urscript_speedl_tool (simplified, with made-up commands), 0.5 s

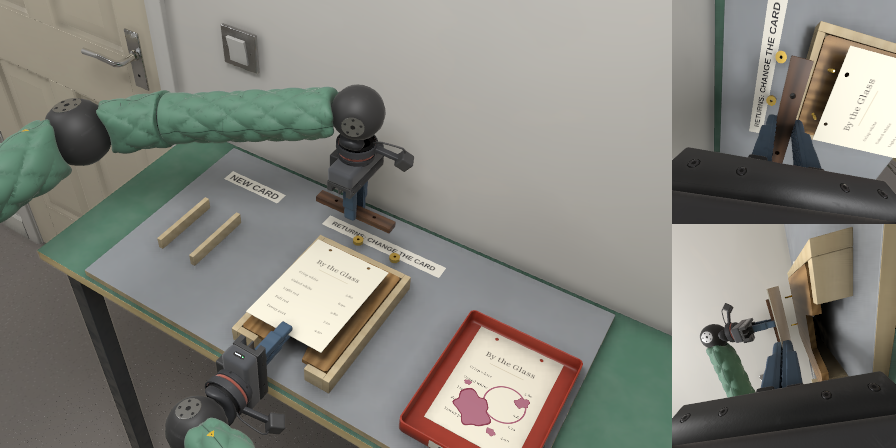R -80 938 722, 55 3 84, -2 100 -2, 0. L 37 896 968, 0 100 0, -54 0 -84, 21. Base. Camera 1026, 0 69 72, 100 0 0

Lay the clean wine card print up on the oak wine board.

right: speedl(in_tool([0.001, 0.009, 0.028, 0.00, 0.00, 0.00]), a=5)
right: rq_move(254)
left: speedl(in_tool([0.000, 0.000, 0.000, 0.00, 0.00, 0.00]), a=5)
left: rq_move(254)
set_base([0.000, 0.000, 0.000])
